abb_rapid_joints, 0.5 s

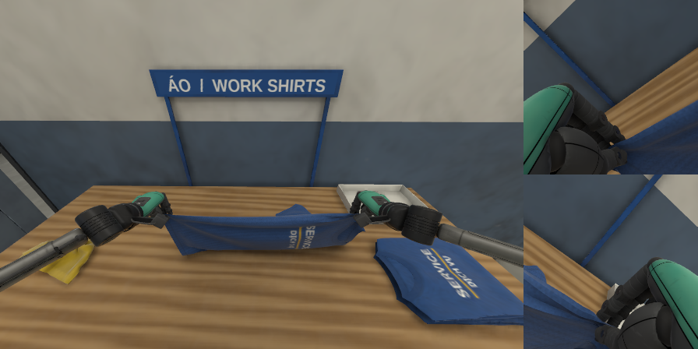R joints 50 81 -69 120 -163 40 -106, 510 -307 242, 38 0 -93, 93 0 38, 2, tips 14 34 124, 21 50 126, 4 51 127, -13 49 122, -27 49 109. L joints 5 68 -17 121 22 -46 52, 505 309 241, 37 0 -93, -93 0 -37, 0, tips 16 -36 125, 22 -51 126, 3 -50 127, -12 -47 122, -27 -49 109. Torso joints 381. Base. Head 0 32. Camera 98 0 660, 84 0 -55, 0 -100 0
T_ROB_R: MoveAbsJ [50.3,80.9,-68.9,120.2,-163.0,40.2,-106.5], vmax, fine, tool0;
T_ROB_R: g_MoveTo 1.7;
T_ROB_R: Set_thumb [14.3,33.7,124.4];
T_ROB_R: Set_index [21.3,50.1,125.6];
T_ROB_R: Set_middle [4.5,50.6,126.8];
T_ROB_R: Set_ring [-13.1,49.2,122.3];
T_ROB_R: Set_little [-27.2,49.1,109.2];
T_ROB_L: MoveAbsJ [5.2,68.4,-17.2,121.0,22.4,-46.2,52.4], vmax, fine, tool0;
T_ROB_L: g_MoveTo 0.0;
T_ROB_L: Set_thumb [15.6,-36.2,125.3];
T_ROB_L: Set_index [21.8,-51.1,125.9];
T_ROB_L: Set_middle [2.9,-50.1,126.7];
T_ROB_L: Set_ring [-12.4,-46.9,122.0];
T_ROB_L: Set_little [-27.1,-48.9,109.3];
Set_torso [381.4];
Set_base [0.0,0.0,0.0];
Set_head [0.0,32.0];

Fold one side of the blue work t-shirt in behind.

T_ROB_R: MoveAbsJ [8.5,75.0,-26.8,121.9,-164.0,41.7,-115.8], vmax, fine, tool0;
T_ROB_R: g_MoveTo 0.0;
T_ROB_R: Set_thumb [20.7,76.8,100.1];
T_ROB_R: Set_index [18.0,24.4,111.4];
T_ROB_R: Set_middle [5.1,35.3,118.0];
T_ROB_R: Set_ring [-12.6,47.0,121.3];
T_ROB_R: Set_little [-27.1,49.1,109.2];
T_ROB_L: MoveAbsJ [-1.7,70.0,-14.5,122.9,18.2,-44.1,56.6], vmax, fine, tool0;
T_ROB_L: Set_thumb [21.6,-82.5,98.4];
T_ROB_L: Set_index [17.9,-24.6,111.8];
T_ROB_L: Set_middle [5.6,-35.0,118.2];
T_ROB_L: Set_ring [-12.4,-47.5,121.9];
Set_base [0.0,-0.1,0.0];
Set_head [-0.1,32.0];
